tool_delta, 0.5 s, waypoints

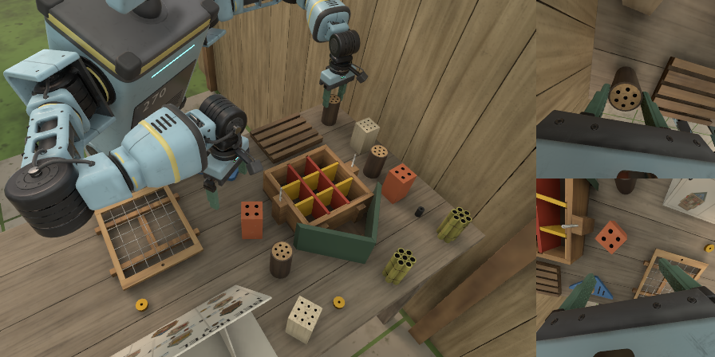R -75 651 508, 0 100 0, -48 0 -88, 110. L 241 755 969, 1 100 0, -83 1 -56, 53. Base. Camera 1651, 2 77 63, 100 -2 0

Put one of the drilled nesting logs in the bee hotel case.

R500500500 L501504476500500507490 B500500500
